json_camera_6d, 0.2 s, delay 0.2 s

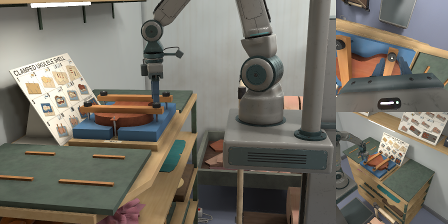R -43 -52 1296, 3 96 28, 14 27 -95, 40. Base. Camera 1346, -4 -96 -28
{"arm": {"position": [-0.043, -0.052, 1.296], "rotation": [0.990, -0.071, 0.121, 0.136, 0.275, -0.952], "gripper": 0.040}, "base": [0.000, 0.000, 0.000]}

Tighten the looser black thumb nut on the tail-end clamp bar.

{"arm": {"position": [-0.041, -0.049, 1.297], "rotation": [0.988, -0.077, 0.132, 0.148, 0.271, -0.951], "gripper": 0.040}, "base": [0.000, 0.000, 0.000]}
